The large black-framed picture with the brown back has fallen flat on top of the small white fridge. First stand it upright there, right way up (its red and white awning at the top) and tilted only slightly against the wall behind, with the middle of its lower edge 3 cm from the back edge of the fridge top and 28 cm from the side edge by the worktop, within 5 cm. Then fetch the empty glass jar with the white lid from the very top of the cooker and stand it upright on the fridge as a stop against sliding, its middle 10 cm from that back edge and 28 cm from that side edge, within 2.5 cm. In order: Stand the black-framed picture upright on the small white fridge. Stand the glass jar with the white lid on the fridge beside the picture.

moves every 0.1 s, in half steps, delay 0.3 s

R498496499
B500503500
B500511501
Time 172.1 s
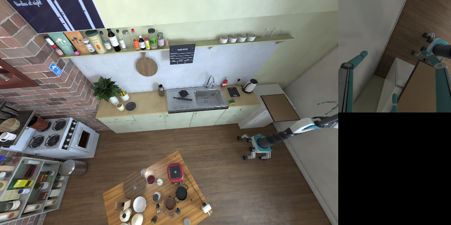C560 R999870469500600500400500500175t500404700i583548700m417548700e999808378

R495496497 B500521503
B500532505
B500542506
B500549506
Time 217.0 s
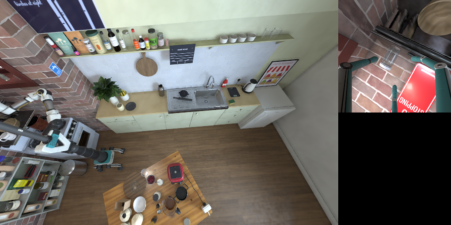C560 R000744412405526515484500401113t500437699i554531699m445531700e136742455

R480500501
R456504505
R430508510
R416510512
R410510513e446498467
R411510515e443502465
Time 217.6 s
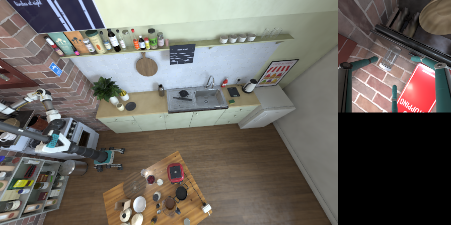C560 R000745413405526515484500401113t500437699i554531699m445531700e134741454

R417510514e445504465
R424508512e450504466
R436508508e455506469
R446506508e459508471
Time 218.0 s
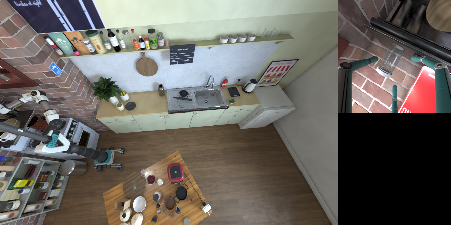C560 R000747416405526515484500401113t500437699i554531699m445531700e125739448

R456504505e465508476
R466502505e472508480
R480500503e480508489
hold
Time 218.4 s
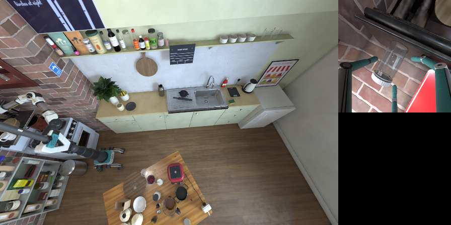C560 R000749418405526515484500401113t500437699i554531699m445531700e117739442

R501496498
hold
hold
hold
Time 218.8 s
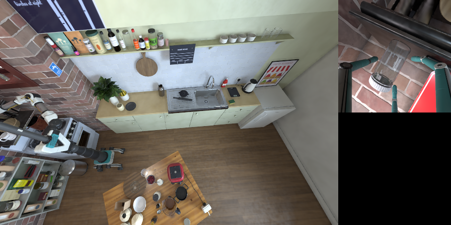C560 R000750419405526515484500401113t500437699i554531699m445531700e114739439

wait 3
R504496499
hold
hold
Rt500516500i480489500m521488500
Rm520488500
Rt500511500i482490500m519489500
Rt500508500i484490500m516490499
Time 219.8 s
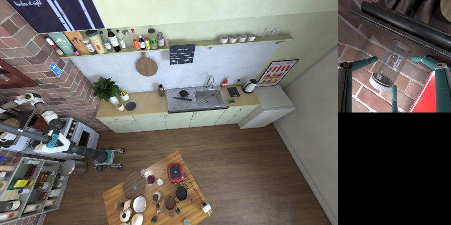C560 R000750419404526515484500401111t500438699i554531699m446531700e114739439

Rt500512500i485488499m517488498
Rt500517500m517487498
Rt500521498m517485496
Rt500524497m516484495
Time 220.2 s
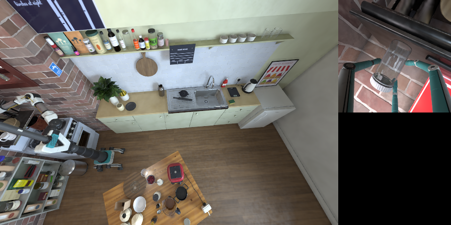C560 R000750419405526515484500401073t500448700i532521700m468520700e114739439

Rt500525497m515484495
hold
hold
R509482496
R519468493
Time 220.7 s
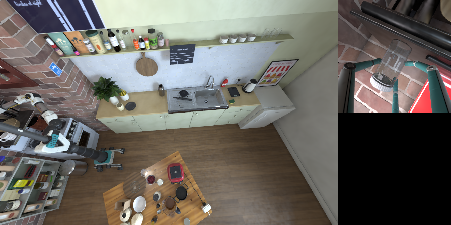C560 R000749420405526515484500401070t500449700i531522701m470520701e114739439

R541458489
R564460485
R591470482
R609482482e564508554
R622490478e570518560
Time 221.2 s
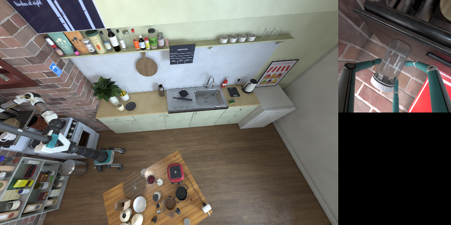C560 R000746419405526515484500401067t500450700i530522701m474520700e116738440

R627494471e567524557
R620502452e555522545
R605512429502498499500e539516529
R592520410501496498500e523508517
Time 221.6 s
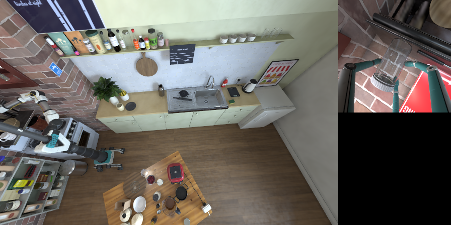C560 R000743416404525515484500401067t500450700i530522701m474520700e127738448

R582522402501494498500
R574522404500494500500
R568522412500494500500
R560520422
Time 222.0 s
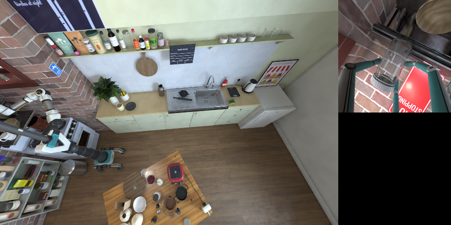C560 R000745407404525514485500401067t500450700i530522701m474520700e134740454

R553516432500496500500
R545512443500496500500
R537510453
R525504471
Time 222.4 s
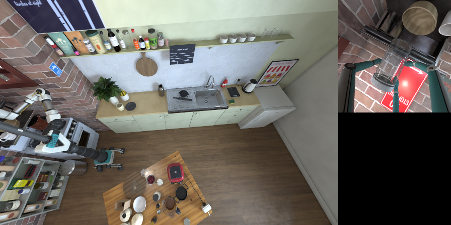C560 R008749391404525511489500401067t500450700i530522701m474520700e135738453

R514500484
hold
hold
hold
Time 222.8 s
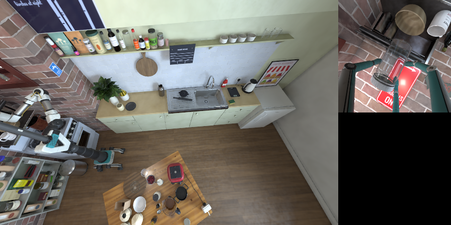C560 R014752383404525509490500400067t500450700i530522701m474520700e134736451

hold
B497499500
B493499500
B489498500
B486498500
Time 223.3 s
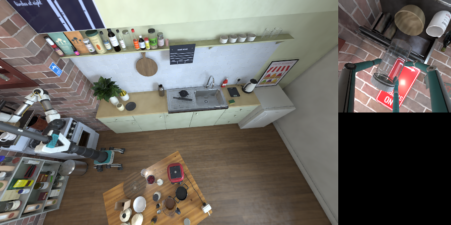C560 R014752382404526509490500400067t500450700i530522701m474520700e134735451

B483497500
B479496500
B476495500
B473495500
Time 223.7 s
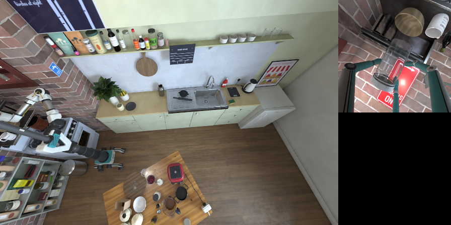C560 R019752383404526509490500400067t500450700i530522701m474520700e138735452

B469495500
B465494500
B463494500
B460493500
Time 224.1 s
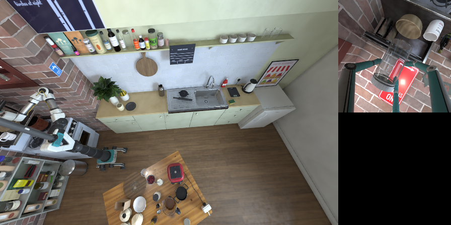C560 R029752386404526509490500400067t500450700i530522701m474520700e149735455

B457493500
B454492500
B452491500
R505496497 B449491500
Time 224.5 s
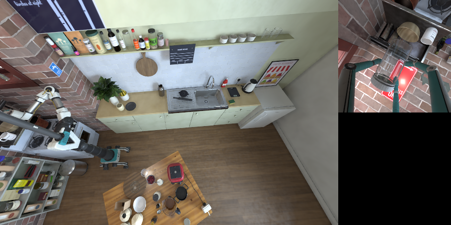C560 R045752390404526509490500400067t500450700i530522701m474520700e165735459

B446491500
B444490500
B442489500
B439489500
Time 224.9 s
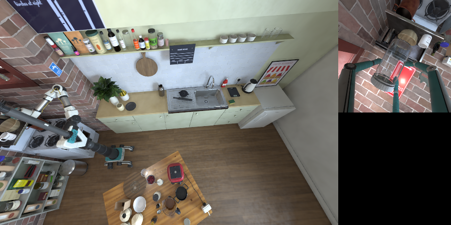C560 R066752396404526509490500400067t500450700i530522701m474520700e186735465

B437489500
B436489499
B434489499
B432488500
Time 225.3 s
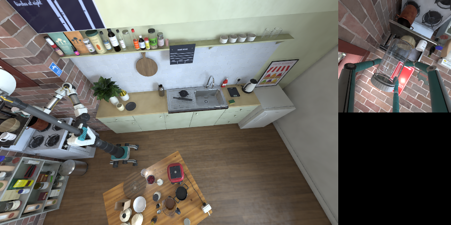C560 R091752402404526509490500400067t500450700i530522701m474520700e211735471

B431488500
B430488500
B429488500
B428487500
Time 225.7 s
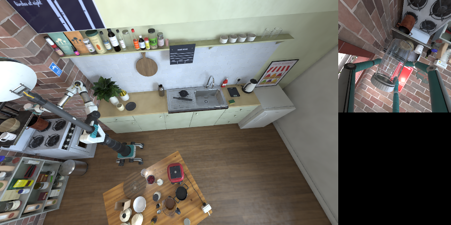C560 R120752410404526509490500400067t500450700i530522701m474520700e240735478

B428487500
B427487500
B426487500
B426487500
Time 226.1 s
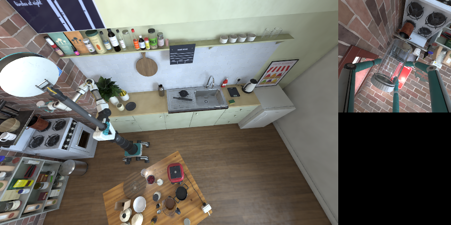C560 R151752418404526509490500400067t500450700i530522701m474520700e271735486

B426487500
B426487500
B427487500
B427487500
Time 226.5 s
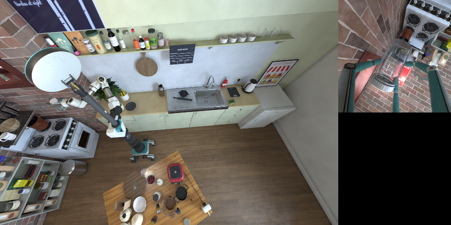C560 R183752426404526509490500400067t500450700i530522701m474520700e303735495

B428487500
B428488500
B429488499
B431488499
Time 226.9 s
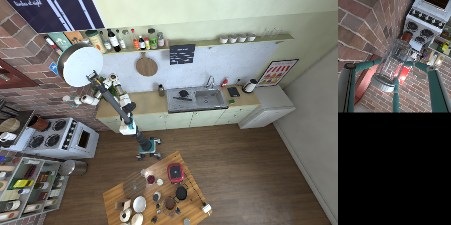C560 R215752434404526509490500400067t500450700i530522701m474520700e335735503

B432488500
B433488500
B435488500
B437489500
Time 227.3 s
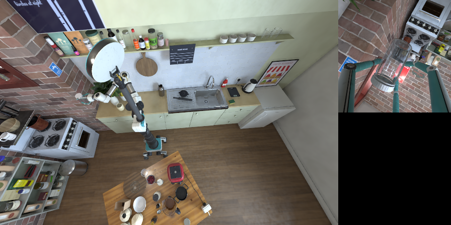C560 R246752442404525510490500400067t500450700i530522701m474520700e366735511

B438489500
B440490500
B443490500
B445490500
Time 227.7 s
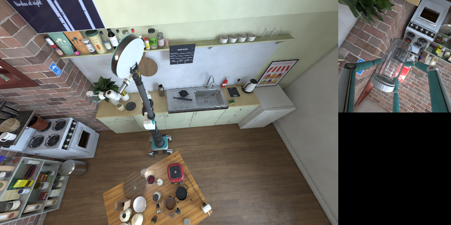C560 R275752450404526510490500400067t500450700i530522701m474520700e395735518

B447491500
B450491500
B453492500
B456492500
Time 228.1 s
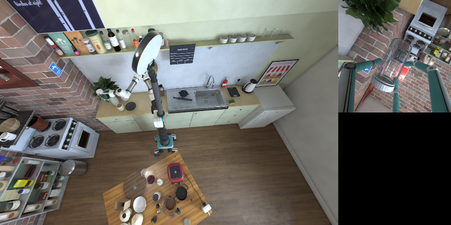C560 R300752456404526510490500400067t500450700i530522701m474520700e420735524

B458493500
B461493500
B465494500
B468494500
